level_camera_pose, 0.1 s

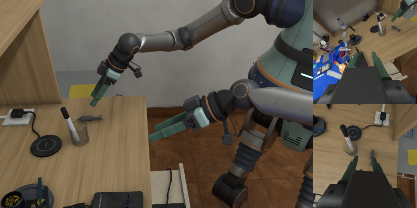R -209 568 795, -56 83 -8, -15 0 99, 42. L 2 484 533, -83 56 8, 26 24 94, 42. Camera 697, 0 60 80, 100 0 0
R448642449444583492485500599042 L500621383417556508526524594042

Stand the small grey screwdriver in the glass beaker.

R451650456454589495488499599042
